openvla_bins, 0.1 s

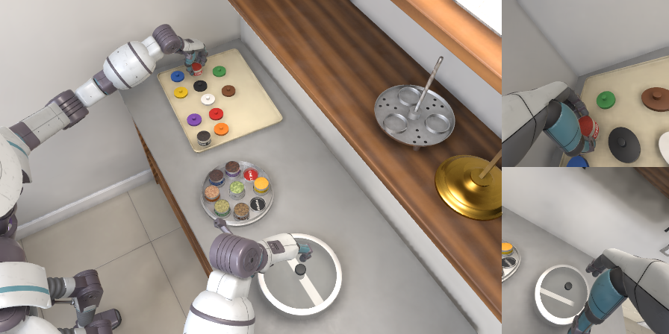R 66 249 1126, 0 54 84, 92 -34 21, 119, tips 21 -14 152, 30 130 154, 6 130 155. L -230 -425 1826, 0 54 84, -54 71 -45, 47, tips 21 -25 153, 30 -92 155, 5 -92 155. Base. Camera 1353, 0 -54 -84

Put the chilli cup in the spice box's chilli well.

128 128 128 128 128 128 255 128 128 128 128 128 128 128 128 128 128 128 128 128 128 128 65 128 129 128 128 128 128 128 128 128 128 128 128
